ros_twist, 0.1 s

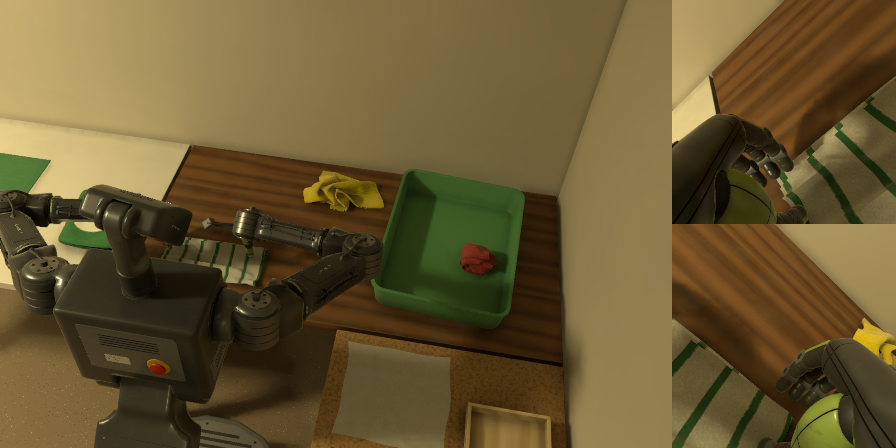R 468 -78 829, 1 1 -100, 99 12 1, 44, tips 15 18 124, 21 76 125, 4 76 125, -12 77 122, -27 79 109. L 449 140 830, -1 0 -100, -100 9 1, 33, tips 15 -25 124, 21 -72 125, 4 -73 125, -13 -71 122, -28 -73 109. Base. Camera -742 -498 2248, 68 11 -72, 18 -98 2

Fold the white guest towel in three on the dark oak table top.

right_twist: {linear: {x: 0.000, y: 0.000, z: 0.000}, angular: {x: 0.00, y: 0.00, z: 0.00}}
right_gripper: {position: 0.044}
right_thumb: {thumb_x: 0.000, thumb_y: 0.000, thumb_z: 0.000}
right_index: {index_x: 0.000, index_y: 0.000, index_z: 0.000}
right_middle: {middle_x: 0.000, middle_y: 0.000, middle_z: 0.000}
right_ring: {ring_x: 0.000, ring_y: 0.000, ring_z: 0.000}
right_little: {little_x: 0.000, little_y: 0.000, little_z: 0.000}
left_twist: {linear: {x: 0.000, y: 0.000, z: 0.000}, angular: {x: 0.00, y: 0.00, z: 0.00}}
left_gripper: {position: 0.029}
left_thumb: {thumb_x: 0.002, thumb_y: -0.042, thumb_z: -0.005}
left_index: {index_x: 0.000, index_y: 0.034, index_z: 0.000}
left_middle: {middle_x: 0.000, middle_y: 0.012, middle_z: 0.000}
left_ring: {ring_x: 0.000, ring_y: 0.000, ring_z: 0.000}
left_little: {little_x: 0.000, little_y: 0.000, little_z: 0.000}
cmd_vel: {linear: {x: 0.000, y: 0.000}, angular: {z: 0.00}}
